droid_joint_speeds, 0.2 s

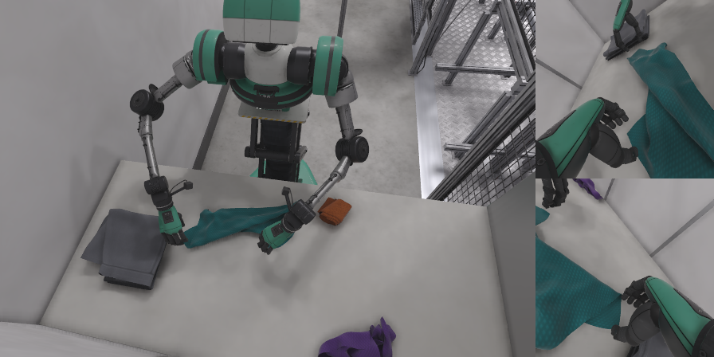R joints 52 56 -62 90 67 -44 4, 560 -251 892, 2 2 -100, 89 45 2, 48, tips 15 15 125, 21 79 125, 4 78 125, -13 79 122, -27 81 109. L joints 35 25 -32 87 55 -71 -31, 530 92 890, 1 -1 -100, -53 85 -1, 49, tips 15 -15 125, 21 -79 126, 4 -79 126, -13 -79 122, -28 -81 109. Torso joints 324. Base. Camera 855 219 1950, -47 -16 -87, -20 98 -8

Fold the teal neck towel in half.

[-0.07, -0.03, 0.02, 0.18, -0.71, -0.17, 1.07, 0.49, 0.000, 0.000, 0.000, 0.000, 0.000, 0.000, 0.000, 0.000, 0.000, 0.000, 0.000, 0.000, 0.000, 0.000, 0.000, 0.16, -0.04, -0.05, -0.31, 0.39, -0.17, -0.69, 0.49, 0.000, 0.000, 0.000, 0.000, 0.000, 0.000, 0.000, 0.000, 0.000, 0.000, 0.000, 0.000, 0.000, 0.000, 0.000, 0.000, 0.000, 0.000, 0.00]
